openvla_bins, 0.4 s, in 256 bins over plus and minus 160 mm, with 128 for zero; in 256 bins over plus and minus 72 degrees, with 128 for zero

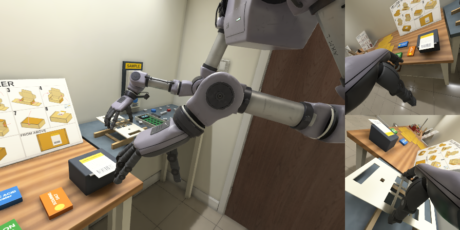R -254 45 906, -14 94 32, -60 18 -78, 96, tips 15 -17 121, 26 109 123, 5 109 124, -16 109 121, -39 98 105. L -48 127 398, -13 94 33, 99 14 1, 96, tips 15 12 123, 26 -105 124, 5 -106 125, -16 -106 122, -40 -102 103. Base. Camera 443, 13 -94 -32

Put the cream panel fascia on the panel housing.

169 110 190 126 128 127 255 128 128 128 128 128 128 128 128 128 128 128 128 128 128 128 128 128 128 128 128 128 255 128 128 128 128 128 128 128 128 128 128 128 128 128 128 128 128 128 128
